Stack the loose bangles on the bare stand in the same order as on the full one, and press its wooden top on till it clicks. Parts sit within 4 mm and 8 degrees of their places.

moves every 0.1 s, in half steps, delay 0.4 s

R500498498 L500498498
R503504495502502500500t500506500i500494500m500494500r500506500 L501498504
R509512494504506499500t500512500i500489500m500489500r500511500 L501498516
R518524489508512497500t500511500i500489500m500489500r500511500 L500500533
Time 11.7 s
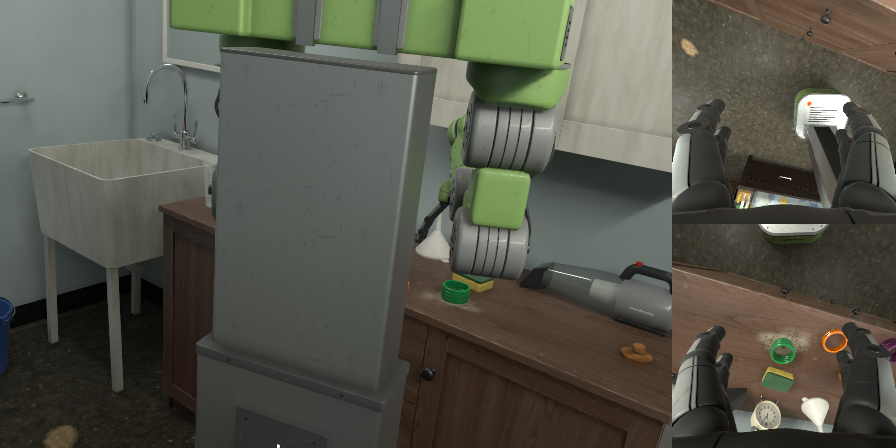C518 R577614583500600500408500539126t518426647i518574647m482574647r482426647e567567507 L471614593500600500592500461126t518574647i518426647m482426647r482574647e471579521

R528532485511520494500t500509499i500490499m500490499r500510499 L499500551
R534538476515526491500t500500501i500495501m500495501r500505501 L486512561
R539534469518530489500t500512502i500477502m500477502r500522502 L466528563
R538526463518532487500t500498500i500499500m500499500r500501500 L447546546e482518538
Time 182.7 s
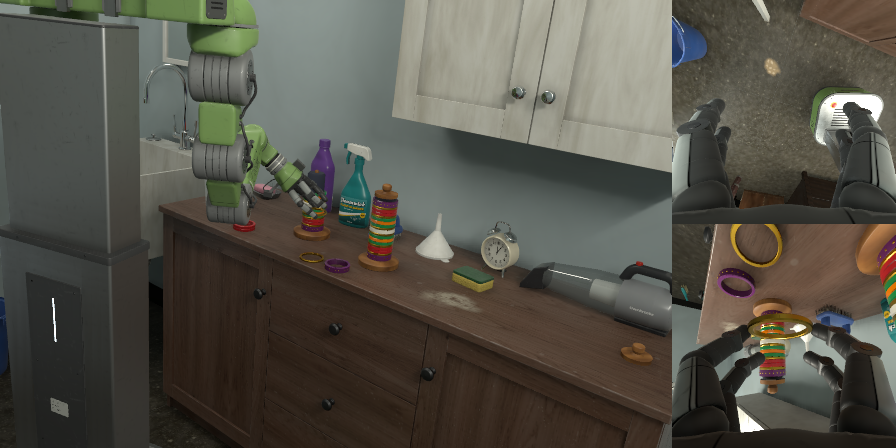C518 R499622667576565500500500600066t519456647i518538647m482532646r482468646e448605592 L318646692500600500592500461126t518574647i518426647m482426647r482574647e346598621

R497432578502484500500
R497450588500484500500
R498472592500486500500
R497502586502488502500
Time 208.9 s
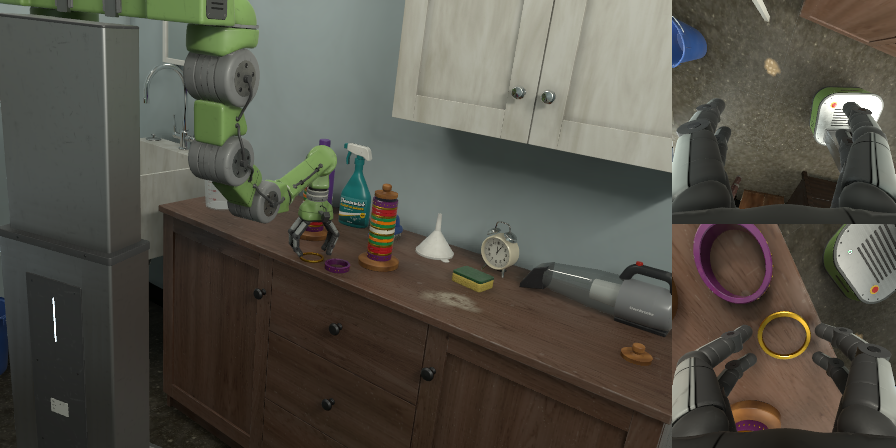C518 R497656658500600500407499463068t519458645i518542645m482542645r482458644e462602590 L318646692500600500592500461126t518574647i518426647m482426647r482574647e346598621

hold
R502508498t500504493i500495493m500495493r500505493
R502514498
R499518496t500505493i500495493m500495493r500505493
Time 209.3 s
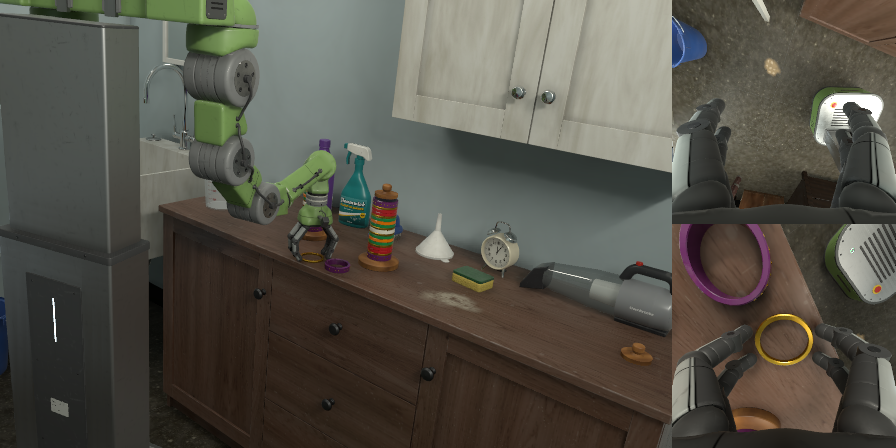C518 R497658658500600500407500463068t519458645i518542645m482542645r482458644e462602590 L318646692500600500592500461126t518574647i518426647m482426647r482574647e346598621

R497516496t500504495i500496493m500496493r500504493
R497518494i500495493m500495493r500504493
R497520494i500495495m500495495r500504495
R497518494t500504498i500500501m500495497r500500499
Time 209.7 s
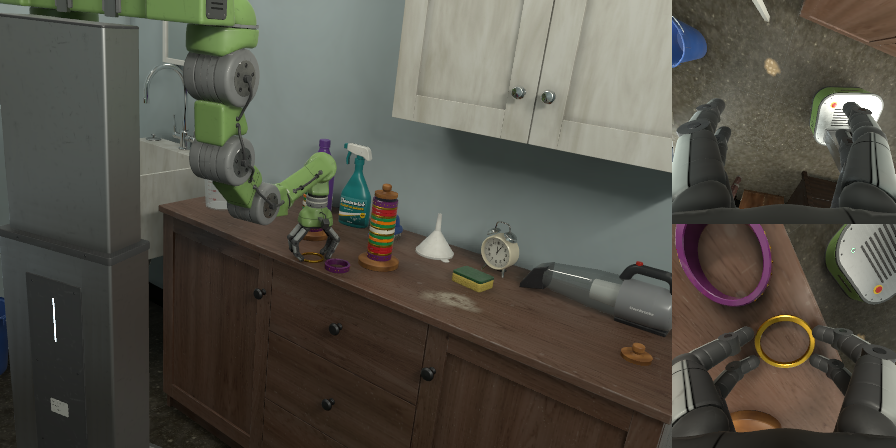C518 R497660658500600500407500463060t519461638i518537638m482537638r482463638e462603590 L318646692500600500592500461126t518574647i518426647m482426647r482574647e346598621

Rt500505500i500498500m500499500r500503500
Rt500504504i500495499m500496499r500507499
Rt500505505i500493498m500494499r500509498
hold
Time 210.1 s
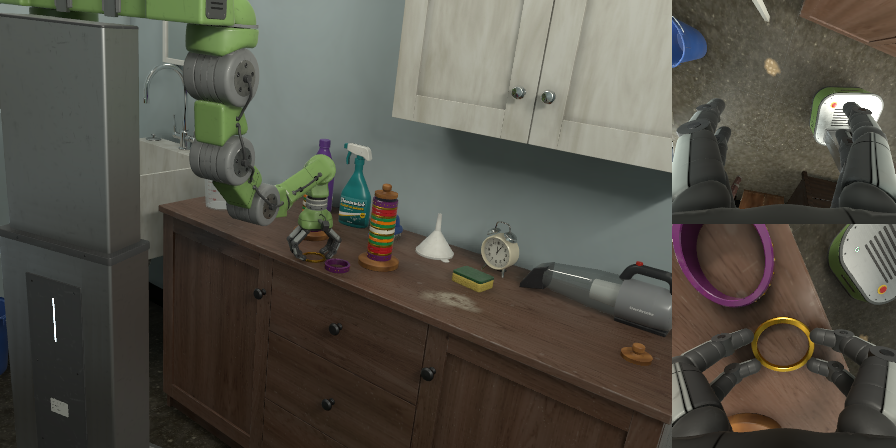C518 R498661659502600501407502462056t519462634i518534632m482533632r482465632e461603590 L318646692500600500592500461126t518574647i518426647m482426647r482574647e346598621

hold
R495508493r500508498
R495500493
R495488493
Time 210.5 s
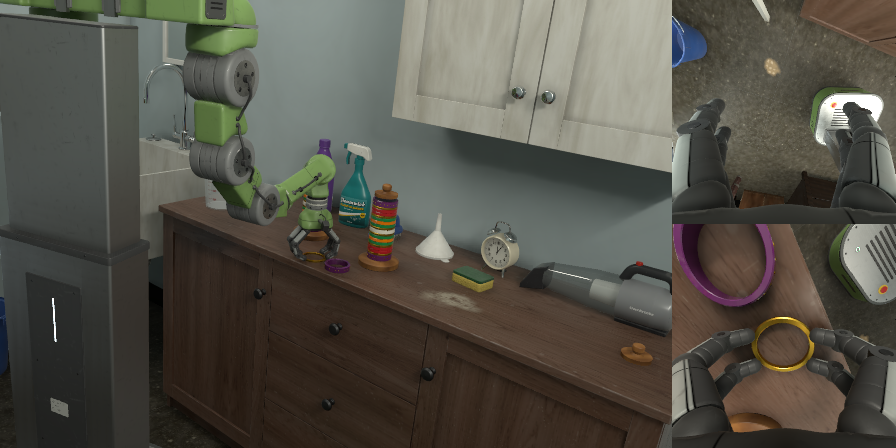C518 R498661659502600501407502463055t519463635i518534632m482533632r482466632e462603590 L318646692500600500592500461126t518574647i518426647m482426647r482574647e346598621

R497476496501502504500
R503452508503508504500t500505499m500496500
R511428518505514503500t500506498i500496499m500498500r500501500
R518410531507522503500
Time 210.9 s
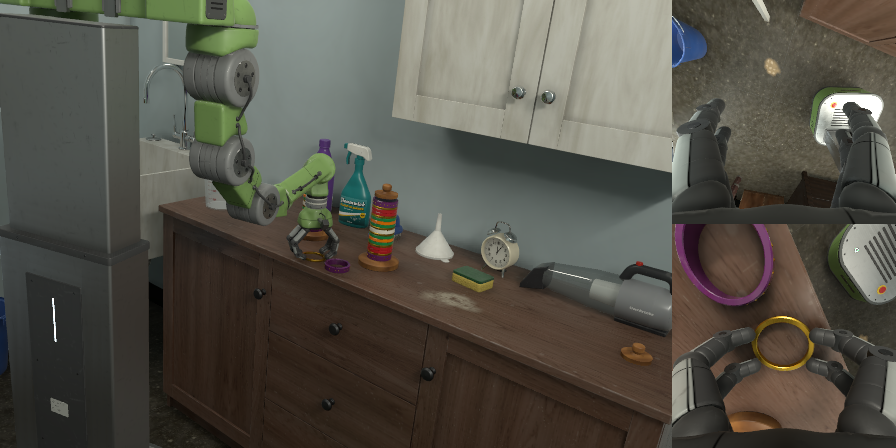C518 R497660659501600500407501462054t519463638i518533632m482532632r482466632e461603590 L318646692500600500592500461126t518574647i518426647m482426647r482574647e346598621

R521404541511528504500
R525400548513532504500
R525400550515534503500
R525400550513536502500
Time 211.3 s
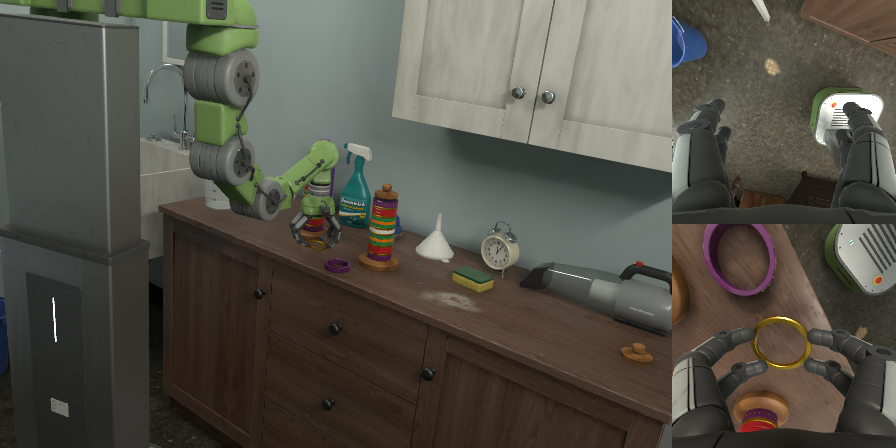C518 R498649661500600503405500469053t519462639i518531632m482530632r482473631e463600592 L318646692500600500592500461126t518574647i518426647m482426647r482574647e346598621

R524402553508538501500i500497500
R520404557502538500500
R515404562496536501500
R506408568492536501500
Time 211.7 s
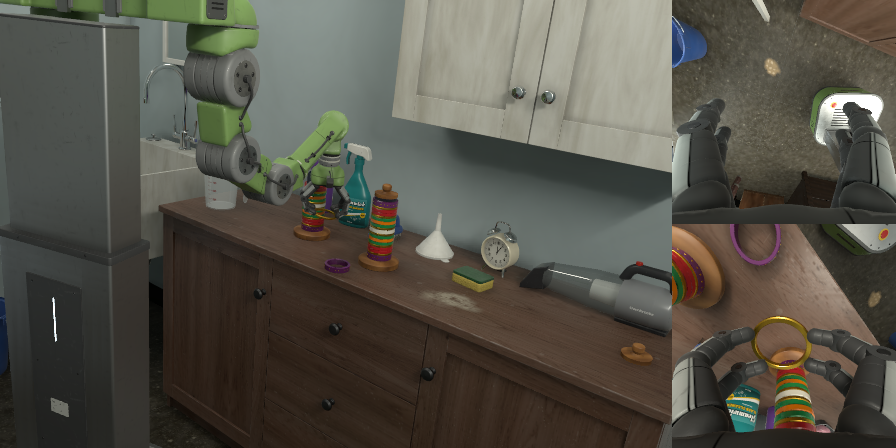C518 R504628672499599512400500492053t519462638i518531632m482530632r482473631e468593599 L318646692500600500592500461126t518574647i518426647m482426647r482574647e346598621

R497416574488536502500
R477440579489532504500e503400585
R459464580489530504500e493410574
R447502570492526503500
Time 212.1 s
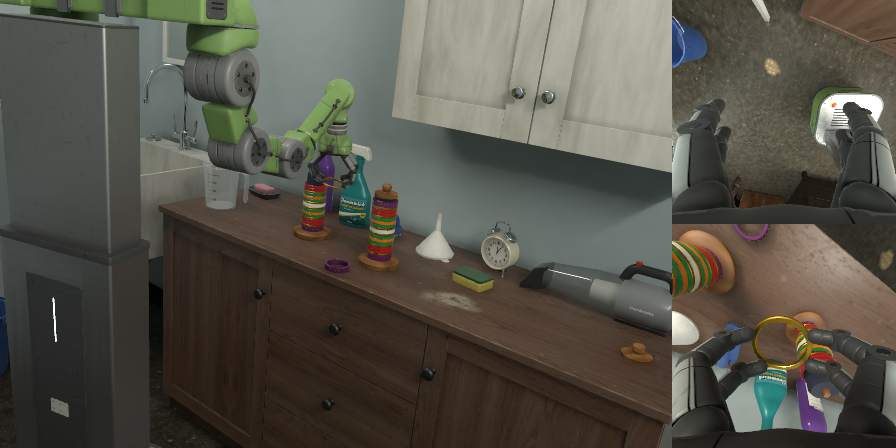C518 R508606686502599511403500523053t519462638i518532632m482531632r482473631e474575616 L318646692500600500592500461126t518574647i518426647m482426647r482574647e346598621

R449528556494520503500
R462536535498514502500
R476528516502508500500
R490518502502504500500
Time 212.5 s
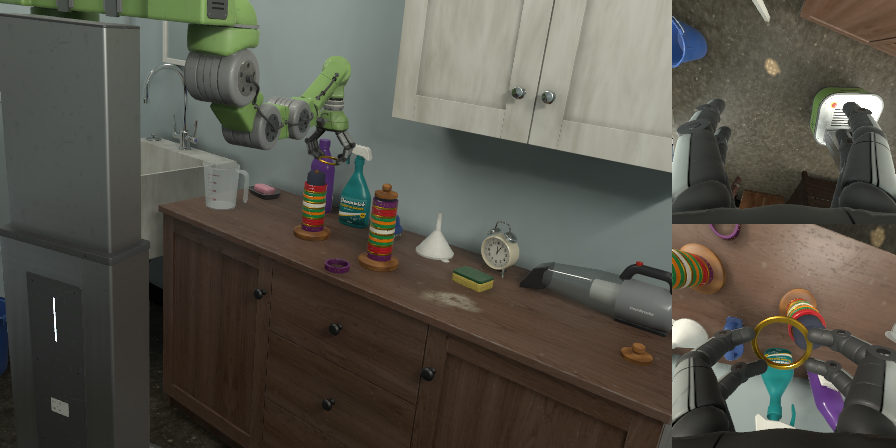C518 R502598701501600502409500542053t519462638i518532632m482531632r482473631e475559629 L318646692500600500592500461126t518574647i518426647m482426647r482574647e346598621

hold
hold
hold
hold
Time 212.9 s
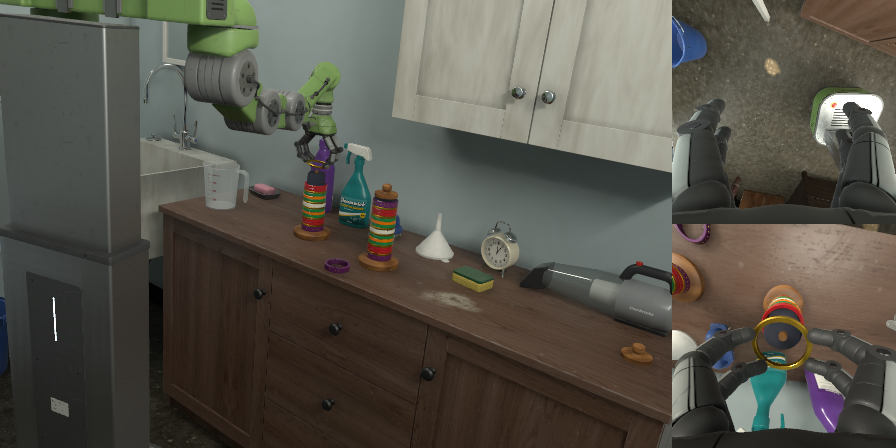C518 R495605708500600500413500550053t519462638i518532632m482531632r482473631e471556636 L318646692500600500592500461126t518574647i518426647m482426647r482574647e346598621

hold
hold
hold
hold
hold
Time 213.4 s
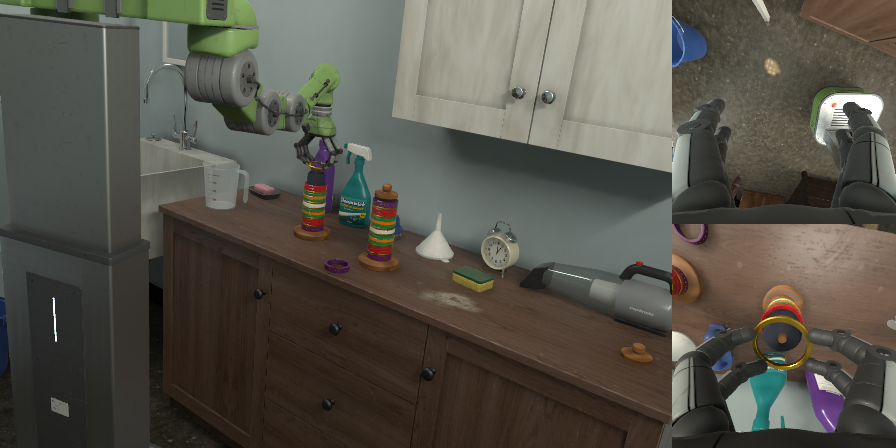C518 R495605708500600500414500550053t519462638i518532632m482531632r482473631e471556636 L318646692500600500592500461126t518574647i518426647m482426647r482574647e346598621

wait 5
R499500494499500496500
R499502496497500492500
R497506496496500487500
R497508496495500485500
R495520497496500489500
R499526496
R499536496
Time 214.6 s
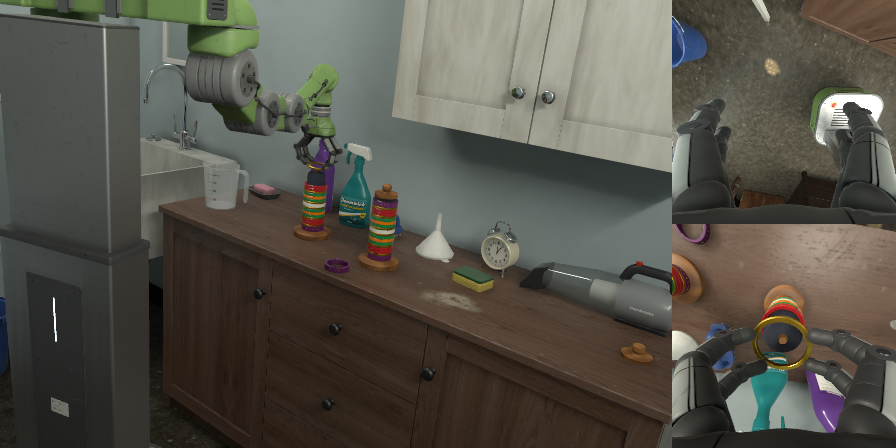C518 R495605708503600499414503550053t519462638i518532632m482531632r482473631e470556636 L318646692500600500592500461126t518574647i518426647m482426647r482574647e346598621

R501542496500500500500
R501538496
R499530494
R497516494
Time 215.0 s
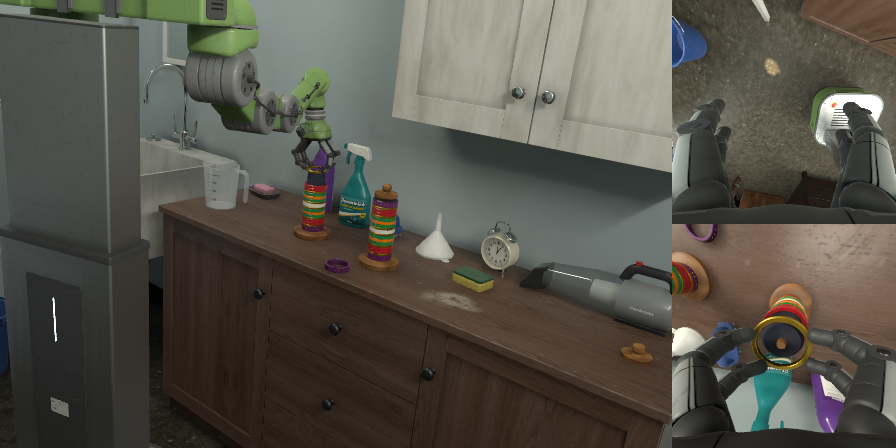C518 R495610708511599496414511550053t519462638i518532632m482531632r482473631e468559636 L318646692500600500592500461126t518574647i518426647m482426647r482574647e346598621

R497506494
R497500496
hold
hold
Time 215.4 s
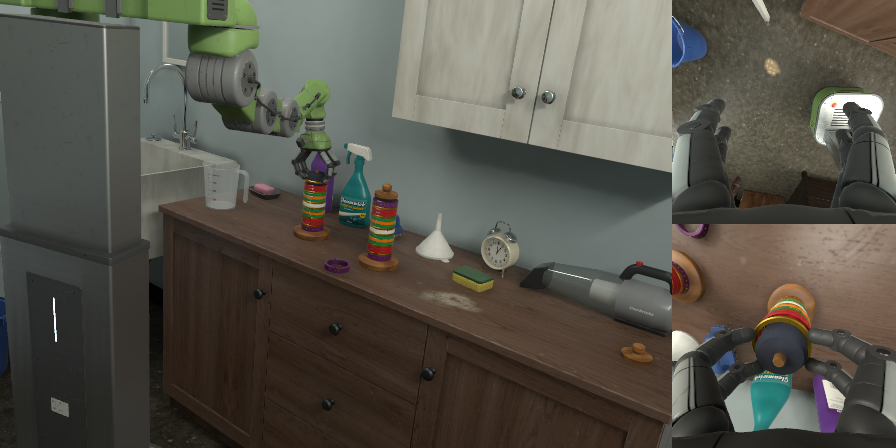C518 R495617708511599496414511550053t519462638i518532632m482531632r482471631e468560636 L318646692500600500592500461126t518574647i518426647m482426647r482574647e346598621

R497498496
R495498497
hold
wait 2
Rt499501501i500498501m500499501r500502501
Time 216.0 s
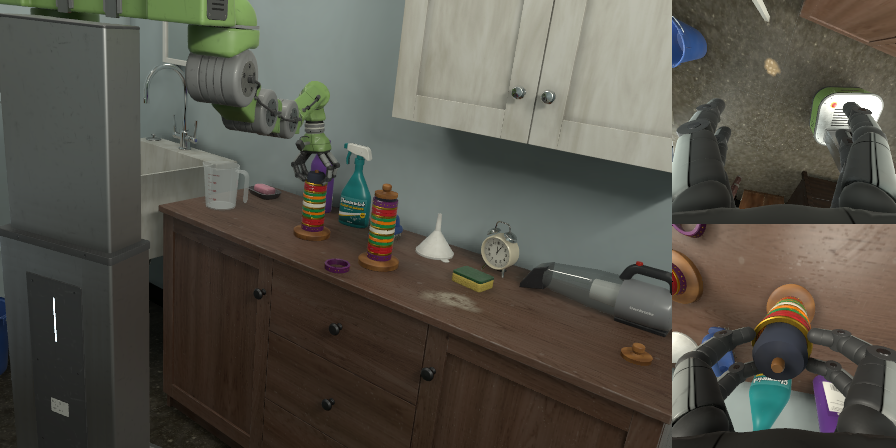C518 R495618708511599496414511550053t519463638i518532632m482531632r482471631e468561636 L318646692500600500592500461126t518574647i518426647m482426647r482574647e346598621

Rt499496504i500508509m500509509r500492509
Rt500481509i500525515m500526515r500475516
Rt500469508i500533513m500533513r500467514
Rt500474504i500529506m500529506r500468508
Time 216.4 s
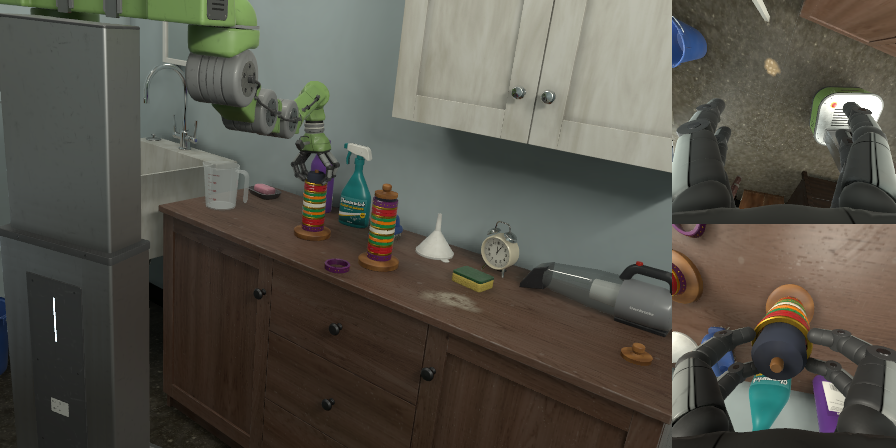C518 R495618708511599496414511550053t519463638i518532632m482531632r482470631e467561636 L318646692500600500592500461126t518574647i518426647m482426647r482574647e346598621

Rt500485500
Rt500492499i500510499m500510499r500489499
Rt500495499r500494499
hold
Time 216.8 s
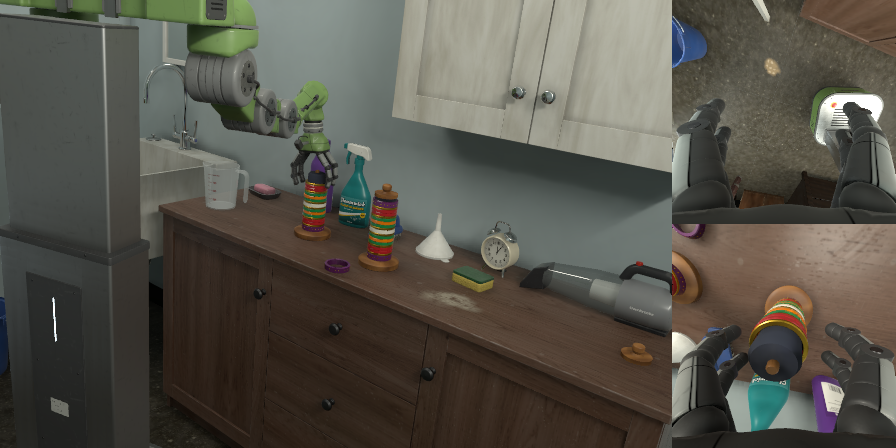C518 R494618708511599496414511550105t518438648i518560648m482560647r482441648e467561636 L318646692500600500592500461126t518574647i518426647m482426647r482574647e346598621

Rm500501500
R499490496t500509500i500495500m500494500r500505500
R501478496502500500500t500513500i500489500m500488500r500511500
R498456490508500497500i500489500m500488500r500512500
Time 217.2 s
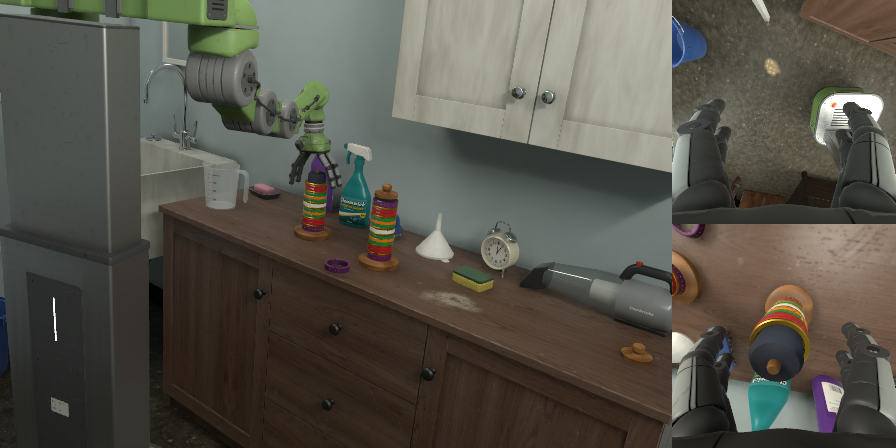C518 R495618708510599496414511550126t518426647i518574647m482573647r482426647e467561636 L318646692500600500592500461126t518574647i518426647m482426647r482574647e346598621

R495430481513502494500t500508499i500490499m500491499r500510499
R483422460519502491500t500499501i500497501m500497501r500503501
R469430438524502488500t500495500i500500499m500499500r500501500
R453458419526502487500t500499500i500498500m500499500r500501500
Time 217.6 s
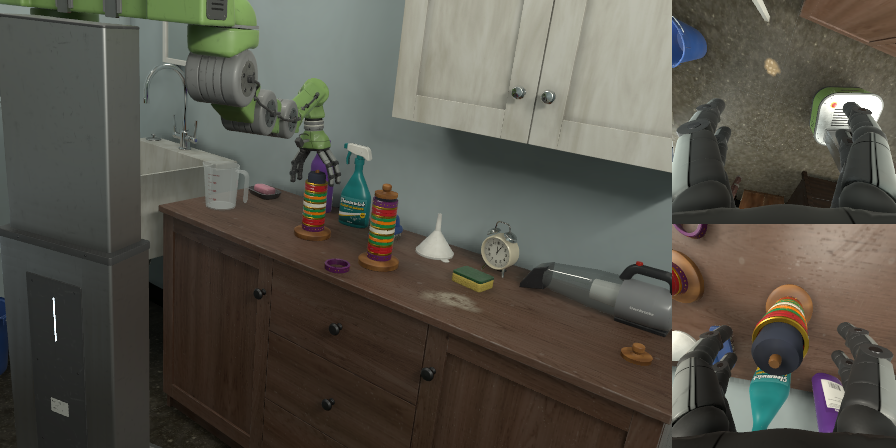C518 R495613708512599498414511550110t518438647i518564647m482563647r482436647e467562635 L318646692500600500592500461126t518574647i518426647m482426647r482574647e346598621

R436488412530504487500t500503499
R427522417532504484500t500502500i500499500
R424550428531504482500t500506501i500493501m500492501r500507501
R426570438531504482500t500501500i500499500m500499500r500501500
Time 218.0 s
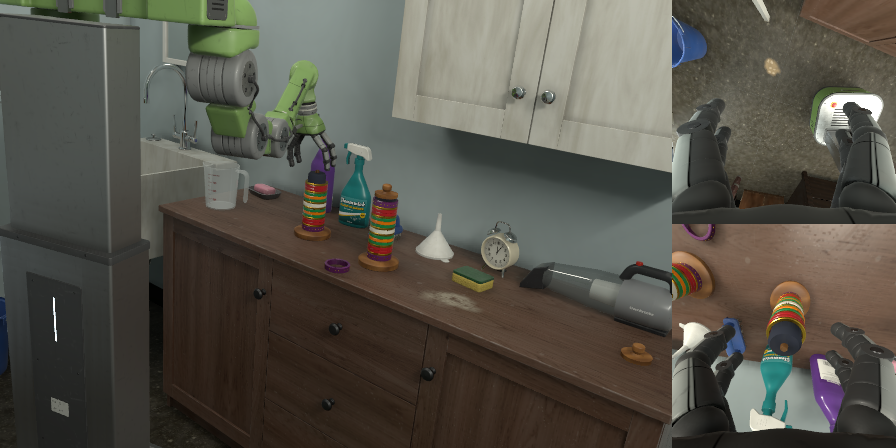C518 R489600698520597515416509553108t518436647i518560647m482559647r482441647e461576622 L318646692500600500592500461126t518574647i518426647m482426647r482574647e346598621

R429580443534504484500t500505501i500494501m500494501r500506501
R432584449534504484500t500500499i500503499m500504499r500497499
R432584451532504484500
R435584453530504487500m500504499
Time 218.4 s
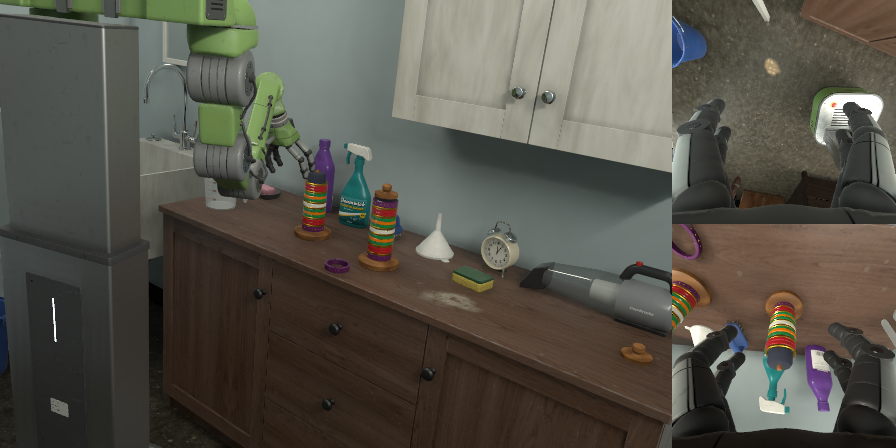C518 R475606685530589534418506557099t518442647i518556647m482555647r482444647e452593605 L318646692500600500592500461126t518574647i518426647m482426647r482574647e346598621

R440580458526502487500t500499500
R452568468521502490500
R468546479513500494500
R483528487
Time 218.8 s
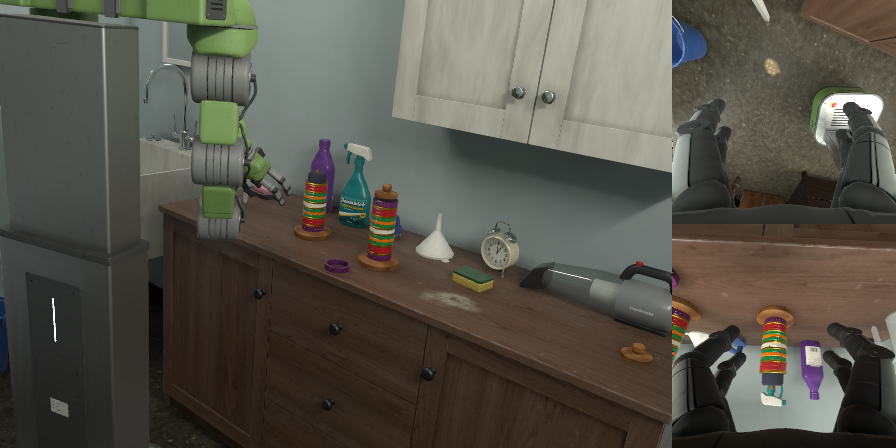C518 R459625674543573554420502561099t518443647i518558647m482557646r482443647e444612571 L318646692500600500592500461126t518574647i518426647m482426647r482574647e346598621

R495512493502500500500
R499502496
hold
hold
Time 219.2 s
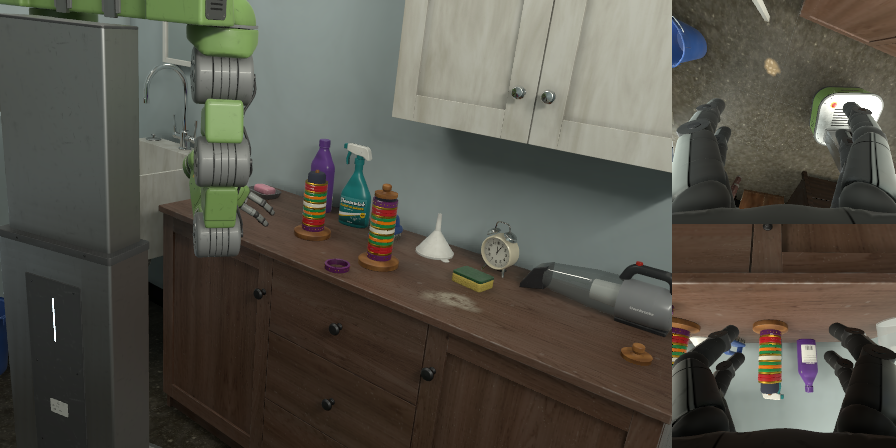C518 R452635670547564561421500561100t518442647i518558646m482558646r482442646e446614561 L318646692500600500592500461126t518574647i518426647m482426647r482574647e346598621

hold
hold
R502498500
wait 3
B500498500
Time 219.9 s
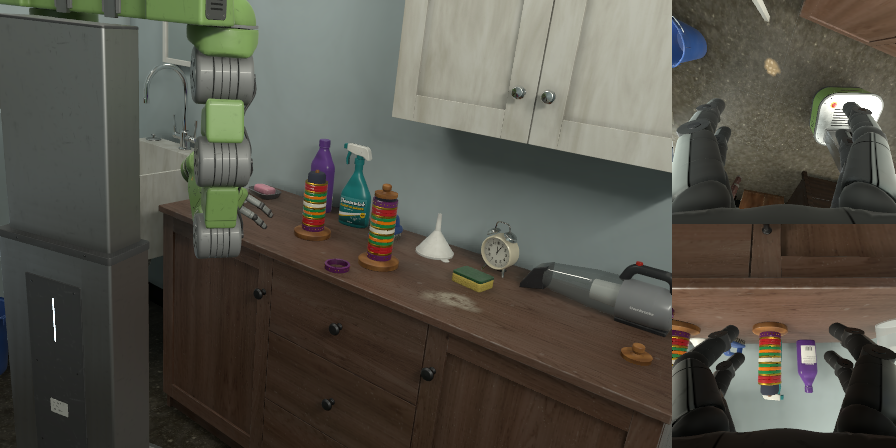C518 R452636670547564561421500561100t518442647i518558646m482558646r482442646e446614560 L318646692500600500592500461126t518574647i518426647m482426647r482574647e346598621

B500490500
R502500498 B500479500
R506500497 B500466500
B500455500
B500446500
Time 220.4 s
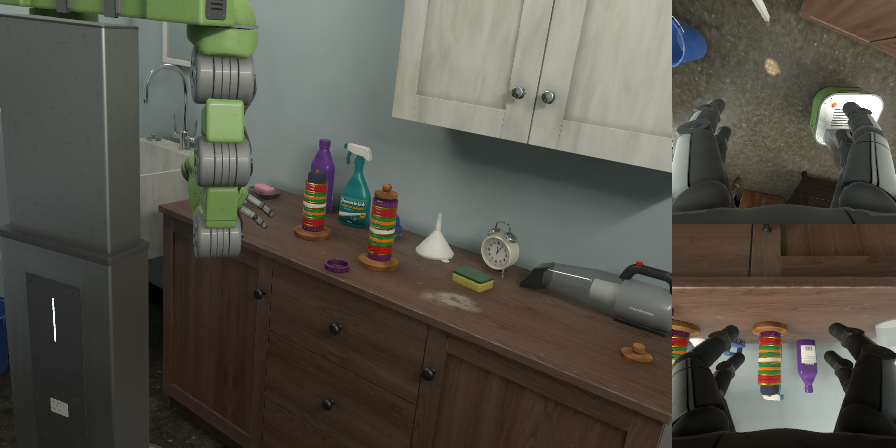C518 R452636670547564561421500561100t518442647i518558646m482558646r482442646e446614560 L318646692500600500592500461126t518574647i518426647m482426647r482574647e346598621

B500440499
B500436499
B501434500
B501434500
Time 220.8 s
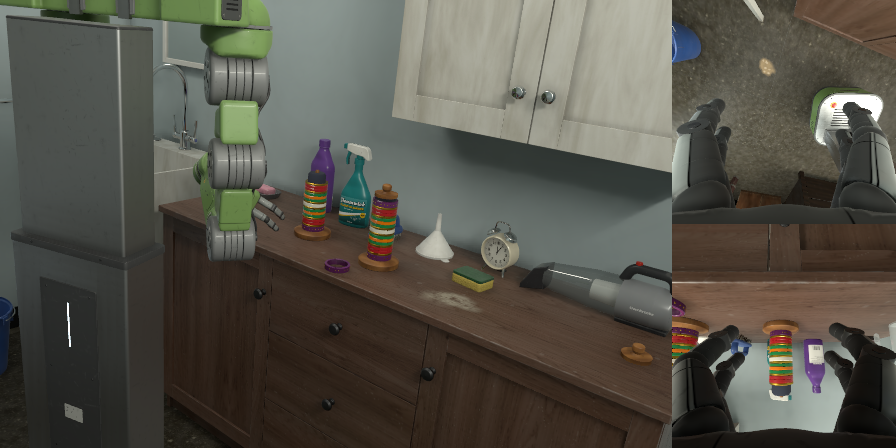C518 R466636664547564561421500561101t518442647i518558646m482558646r482442646e463614553 L332647686500600500592500461126t518574647i518426647m482426647r482574647e364598614

B500436500
B500441500
B500448500
B500457500
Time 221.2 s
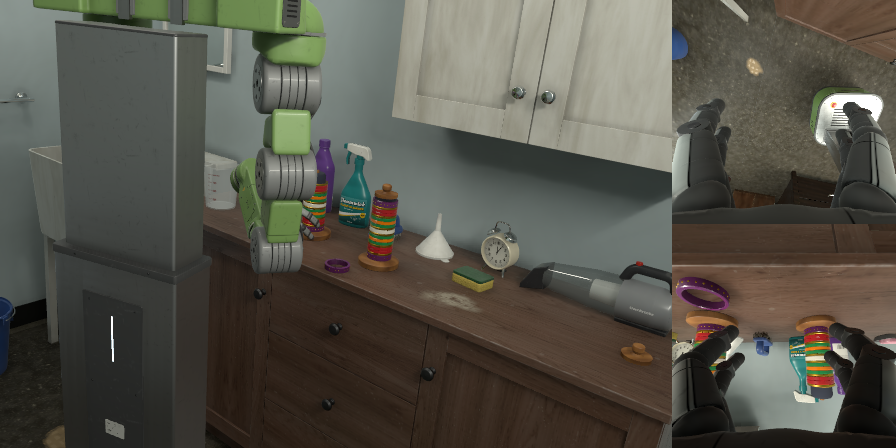C518 R488636655547564561421500561101t518442647i518558646m482558646r482442646e482614545 L354646677500600500592500461126t518574647i518426647m482426647r482574647e382598606

B500468500
B500479500
hold
hold
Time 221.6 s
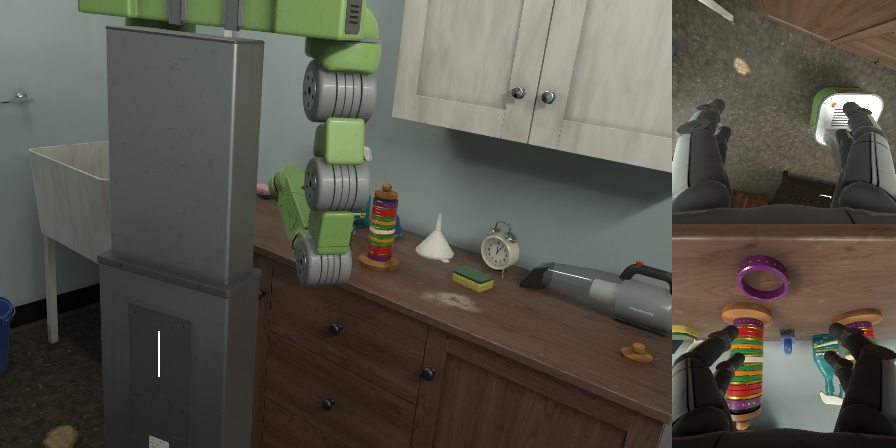C518 R511636645547564561421500561101t518442647i518558646m482558646r482442646e505614536 L378646667500600500592500461126t518574647i518426647m482426647r482574647e405598597

hold
R492508499 B500499500
R490518500
R484534503
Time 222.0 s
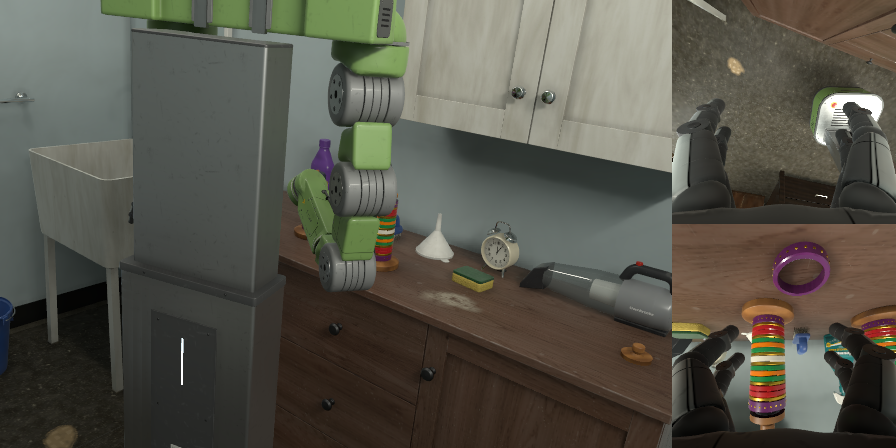C518 R521636641547564561421500561101t518442647i518558646m482558646r482442646e514614532 L387646663499600500592501461126t518574647i518426647m482426647r482574647e414598593

R476544504
R474540505
R481526505500500500500
R490514502
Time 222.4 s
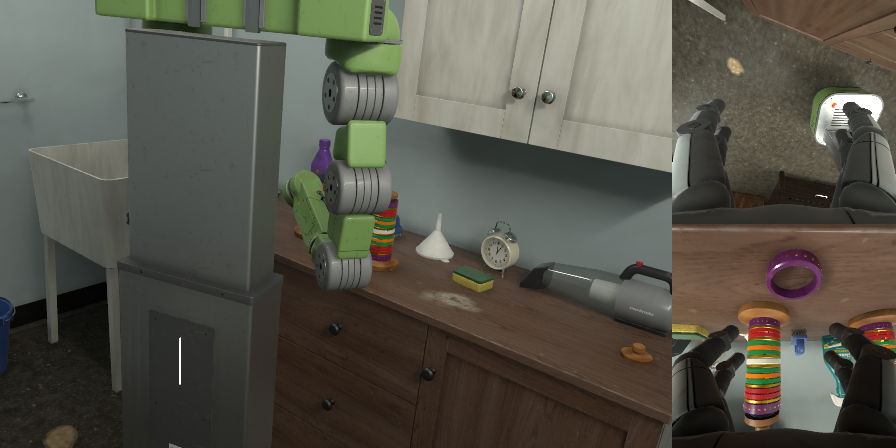C518 R518638642547564561421500561101t518442647i518558646m482558646r482442646e514614532 L386647663500600500592500461126t518574647i518426647m482426647r482574647e414598593

hold
hold
hold
hold
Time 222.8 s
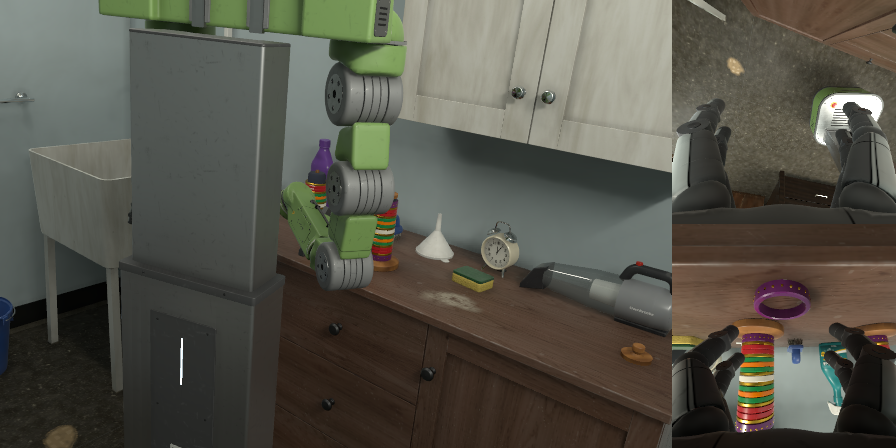C518 R514646643547564560421500562101t518442647i518558646m482558646r482442646e513614534 L386646663500600500592500461126t518574647i518426647m482426647r482574647e414598593

hold
hold
hold
R504510501t500504500i500497500m500497500r500503500
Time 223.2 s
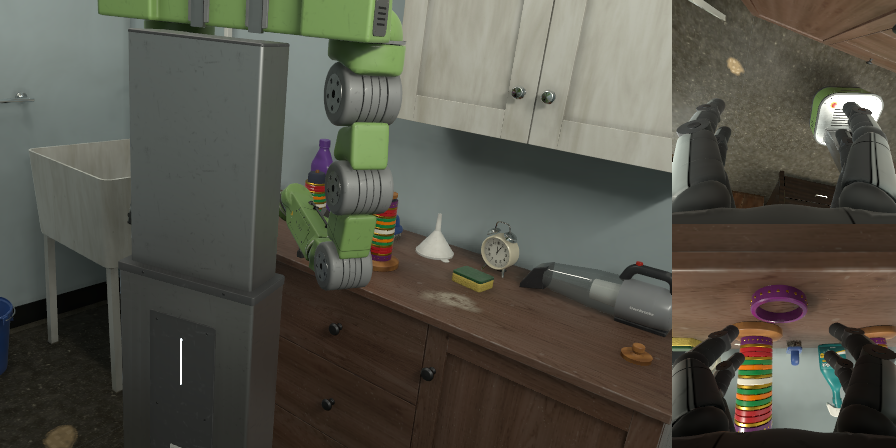C518 R513646643547564561421500561101t518442647i518558646m482558646r482442646e513614534 L386646663500600500592500461126t518574647i518426647m482426647r482574647e414598593

R511520504t500510500i500491500m500491500r500509500
R511526504t500512500i500487500m500487500r500513500
R509528505i500487500m500487500r500513500
R506524501t500505500i500488500m500489500r500512500
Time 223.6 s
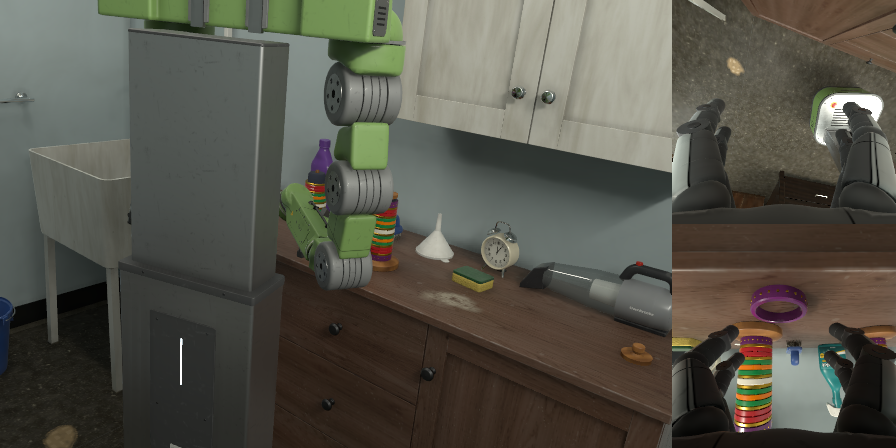C518 R513646643547564560421500561101t518442647i518558646m482558646r482442646e513614534 L386646663500600500592500461126t518574647i518426647m482426647r482574647e414598593

R504516499t500503500i500494500m500495500r500505500
R502508498t500504500i500495500m500496500r500504500
Rt500497500i500499500m500499500
Rt500500499i500492500m500492500r500509500
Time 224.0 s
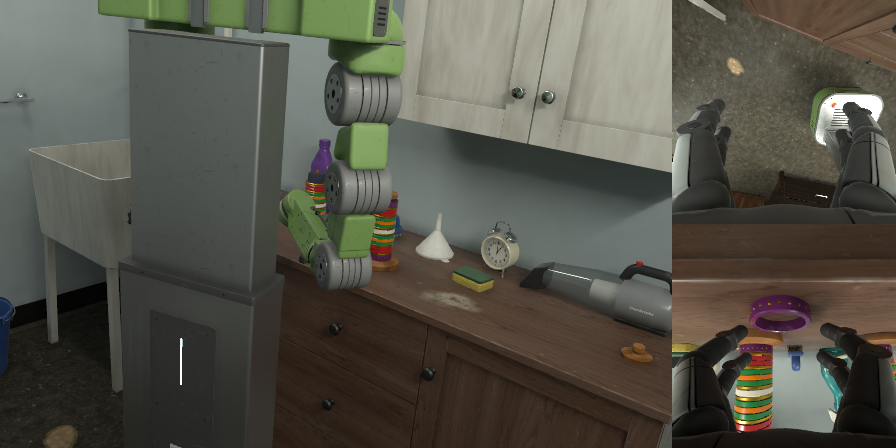C518 R515651645547564560421500561077t518453647i518547646m482546646r482454646e513615535 L386646663500600500592500461126t518574647i518426647m482426647r482574647e414598593

Rt500504500i500487499m500487499r500513499
Rt500510499i500484498m500484498r500515498
Rm500488498r500512498
Rt500511499i500486498m500492499
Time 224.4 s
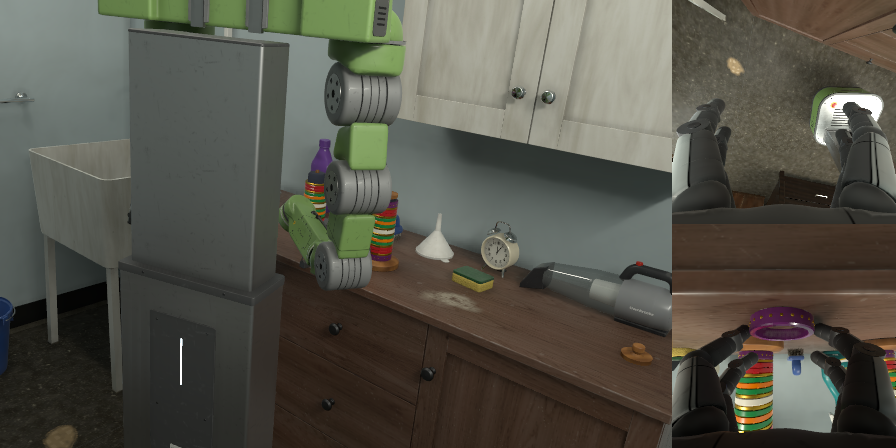C518 R515654645547564561421500561069t518456647i518541646m482540646r482460646e513615535 L386646663500600500592500461126t518574647i518426647m482426647r482574647e414598593

Rt500508500i500489499m500500501r500501501
R500496498t500505500i500492499m500505501r500495501
R500486498t500504500i500493499m500506501r500494501
R500470500t500503500i500494499m500506501r500494501
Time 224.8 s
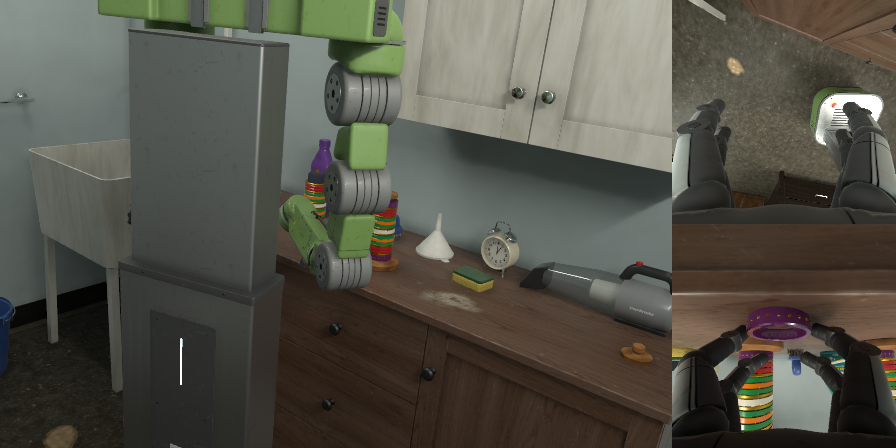C518 R515654645547564560421500561065t518455646i518536647m482526645r482475645e513615535 L386646663500600500592500461126t518574647i518426647m482426647r482574647e414598593

R497446509r500496501
R494422521t500503500i500495499m500503500r500497500
R489408539m500502500r500498500
R485404551i500496500m500502500r500498500
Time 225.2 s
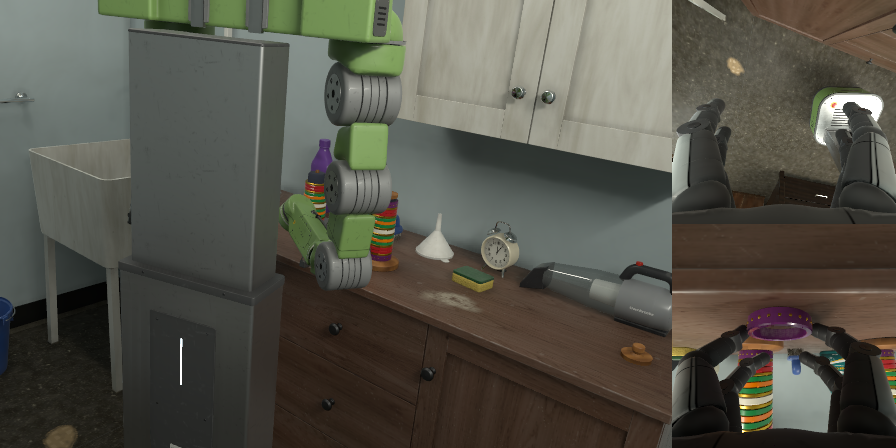C518 R515652645547564561421500561065t518455646i518537647m482528646r482472646e513615535 L386646663500600500592500461126t518574647i518426647m482426647r482574647e414598593

R481408562t500502500
R480412569
R478414571
R478416573t500503500i500494499m500499500r500501500
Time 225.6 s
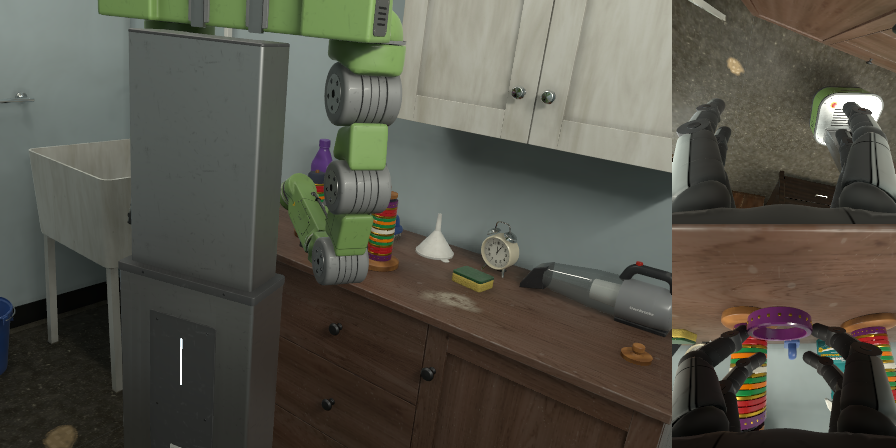C518 R514638649547564561421500561066t518455646i518537647m482531646r482469646e511614541 L386646663500600500592500461126t518574647i518426647m482426647r482574647e414598593

R477418575t500504500i500493499
R477420577m500498500r500502500
R475424579m500499500r500501500
R476430581i500494499
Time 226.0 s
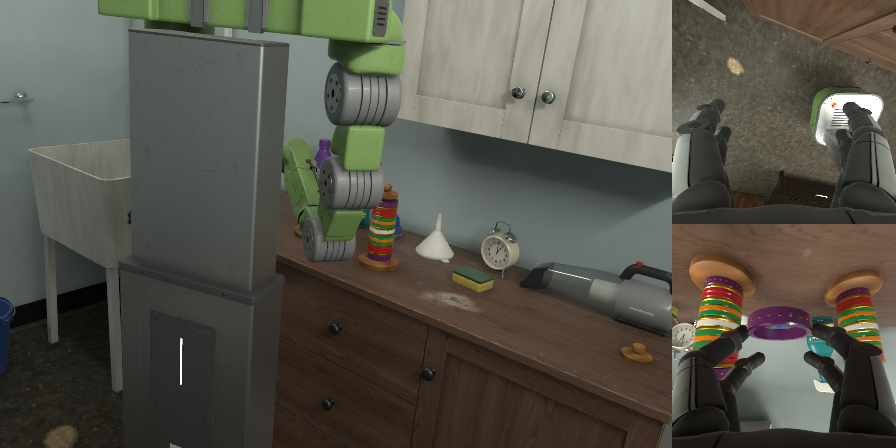C518 R509618666547564560421500561066t518455646i518537647m482532646r482468646e503606563 L386646663500600500592500461126t518574647i518426647m482426647r482574647e414598593

R473440588t500503500i500495499m500501500r500499500
R472454592
R471480590i500496500
R473504580m500501500r500499500
